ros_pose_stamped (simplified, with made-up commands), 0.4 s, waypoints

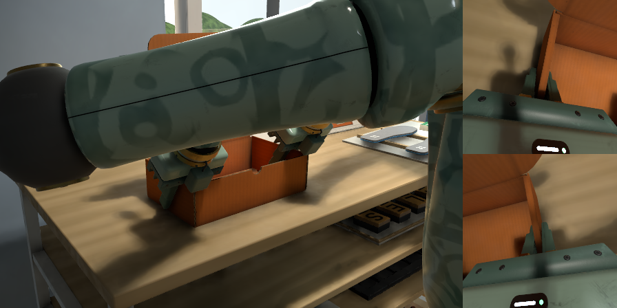R 502 -41 38, 59 -5 -81, -8 -100 0, 9. L 520 202 25, 56 -5 -83, -7 -100 1, 16. Base. Camera -51 585 322, 71 -64 -31, -67 -74 0
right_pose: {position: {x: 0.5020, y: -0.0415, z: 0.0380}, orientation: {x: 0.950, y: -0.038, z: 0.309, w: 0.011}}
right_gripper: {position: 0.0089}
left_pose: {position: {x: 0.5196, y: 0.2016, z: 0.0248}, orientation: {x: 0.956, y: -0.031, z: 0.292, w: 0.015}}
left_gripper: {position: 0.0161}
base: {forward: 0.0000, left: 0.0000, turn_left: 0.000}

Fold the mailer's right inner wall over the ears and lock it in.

right_pose: {position: {x: 0.5020, y: -0.0415, z: 0.0200}, orientation: {x: 0.951, y: -0.041, z: 0.305, w: 0.009}}
right_gripper: {position: 0.0074}
left_pose: {position: {x: 0.5209, y: 0.2031, z: 0.0128}, orientation: {x: 0.952, y: -0.030, z: 0.304, w: 0.016}}
